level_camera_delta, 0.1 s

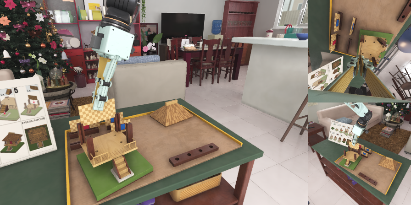R -190 227 537, -29 94 -20, 59 1 -81, 3. Base. Camera 435, 0 39 92, 100 1 0

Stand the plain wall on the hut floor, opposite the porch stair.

R500512500500500500497 B500500500
